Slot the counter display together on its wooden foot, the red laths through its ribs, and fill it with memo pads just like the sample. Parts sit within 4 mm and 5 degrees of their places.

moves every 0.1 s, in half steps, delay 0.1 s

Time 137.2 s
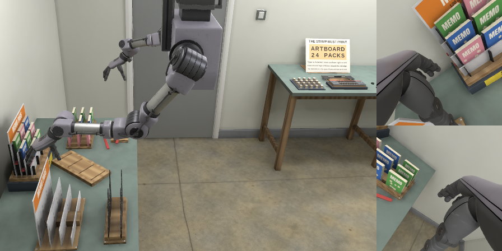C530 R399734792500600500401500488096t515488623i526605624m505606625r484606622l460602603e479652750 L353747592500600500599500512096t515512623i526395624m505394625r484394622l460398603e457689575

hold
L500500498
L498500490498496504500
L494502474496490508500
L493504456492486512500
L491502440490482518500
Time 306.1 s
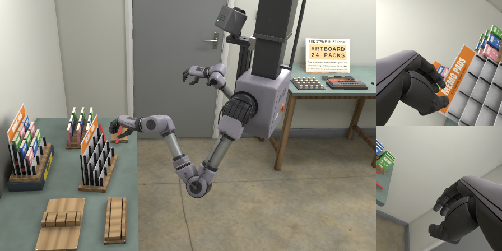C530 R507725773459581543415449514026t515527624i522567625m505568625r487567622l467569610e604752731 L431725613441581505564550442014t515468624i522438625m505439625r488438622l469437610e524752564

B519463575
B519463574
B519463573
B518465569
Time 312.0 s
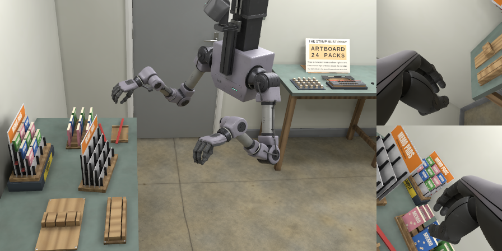C530 R416739719454589495429460442026t515527624i522567625m505568625r487567622l467569610e503754778 L521725569468580450581550529014t515468624i522438625m505439625r488438622l469437610e609752628

R488610552499538466500
R490612550497538464500
R489610548495536466500
R487604546493536468500
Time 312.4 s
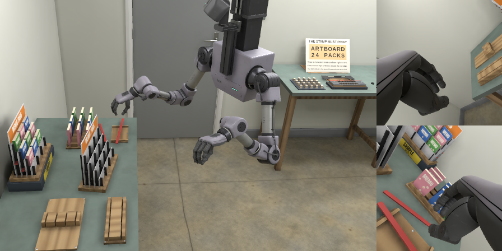C530 R414763731479598503408482466026t515527624i522567625m505568625r487567622l467569610e506755781 L521725569468581450581550529014t515468624i522438625m505439625r488438622l469437610e609752628

R491578534493528476500
R495552522494518484500
R496528512498510492500
hold
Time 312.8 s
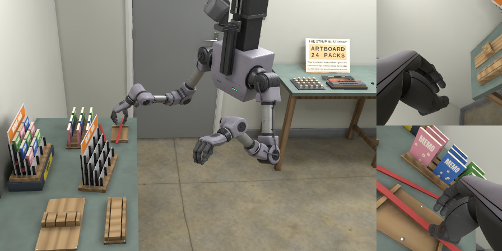C530 R413781738499600500401499487026t515527624i522567625m505568625r487567622l467569610e505754783 L521725569468581450581550529014t515468624i522438625m505439625r488438622l469437610e609752628

R500500500500500500500
hold
R500498500
R500500500
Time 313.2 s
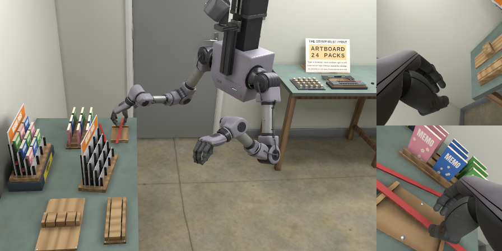C530 R413783739500600500401500488026t515527624i522567625m505568625r487567622l467569610e505754783 L521725569468581450581550529014t515468624i522438625m505439625r488438622l469437610e609752628

R500512498
R500528500
R500538500
R502540500
